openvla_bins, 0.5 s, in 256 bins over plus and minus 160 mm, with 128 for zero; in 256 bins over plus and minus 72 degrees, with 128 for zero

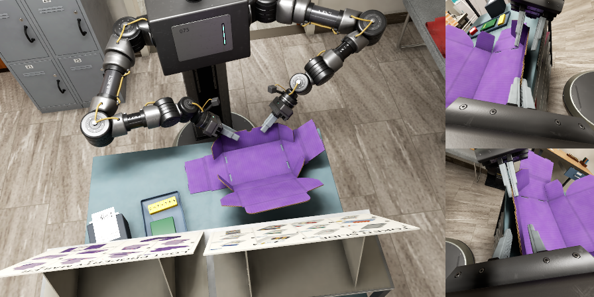R 45 -50 1506, 86 42 31, 13 39 -91, 34. L 153 -75 1511, -62 75 23, -13 -39 91, 2. Base. Camera 1279, -8 -55 -83

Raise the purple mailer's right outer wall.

117 118 122 128 128 128 78 128 128 128 128 128 128 0 128 128 128
